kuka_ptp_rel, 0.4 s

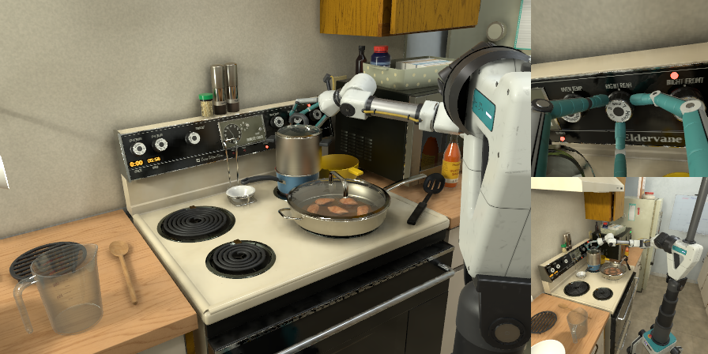R joints 141 122 -133 94 41 -33 160, 444 -897 216, 75 -51 -43, -66 -45 -61, 35, tips 0 -23 198, 20 11 199, -22 14 200. Torso joints 483. Base. Camera 201 616 601, 22 -90 -37, -97 -22 -4

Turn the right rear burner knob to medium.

PTP_REL {A1 -0.05, A2 0.04, A3 0.02, A4 0.07, A5 -0.26, A6 -0.21, A7 0.04}
GRIP(22.7)
SET_thumb({thumb_x 0.0, thumb_y -16.2, thumb_z 4.2})
SET_index({index_x 20.7, index_y 11.1, index_z 6.9})
SET_middle({middle_x -23.6, middle_y 15.8, middle_z 9.0})
